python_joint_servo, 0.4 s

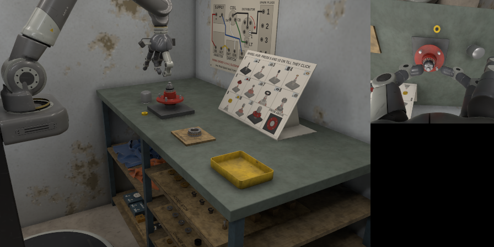R joints -1 28 18 89 -30 76 -88, 623 139 177, 0 0 -100, 5 100 0, 37, tips 0 -31 158, 30 125 157, 0 29 160, -30 123 159. Torso joints 660. Base. Camera -48 -1168 484, 48 80 -35, 85 -52 -1
arm.servo_j([-0.014, 0.486, 0.308, 1.562, -0.528, 1.321, -1.537])
arm.gripper.move(0.037)
arm.move_thumb(0.000, -0.031, 0.158)
arm.move_index(0.030, 0.125, 0.157)
arm.move_middle(0.000, 0.029, 0.160)
arm.move_ring(-0.030, 0.123, 0.159)
torso.move(0.660)
base.move(0.000, 0.000, 0.000)

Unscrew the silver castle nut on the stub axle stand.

arm.servo_j([-0.010, 0.598, 0.292, 1.502, -0.535, 1.260, -1.530])
arm.move_thumb(0.000, -0.032, 0.158)
arm.move_ring(-0.030, 0.125, 0.156)
